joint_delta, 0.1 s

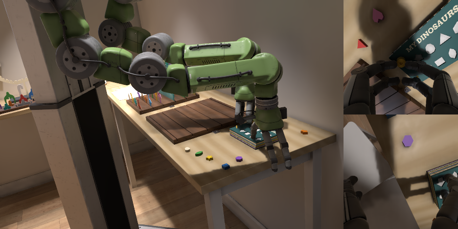R joints -23 9 46 34 149 106 57, 526 3 0, -1 5 -100, -38 92 5, 126, tips 19 -94 133, 18 94 133, -18 94 133, -18 -94 134. L joints 2 -30 82 36 37 -113 124, 433 209 14, -8 0 -100, -3 -100 0, 14, tips 19 15 130, 18 -15 130, -18 -9 129, -18 10 128. Torso joints 725. Base. Camera 593 -839 454, -36 87 -34, 93 33 -16

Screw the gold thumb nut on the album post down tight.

R486504489493476489521500t500500500i500490506m500491506r500500500 L498512465537484488214486t500495497i500509495m500504498r500496499 B500500500
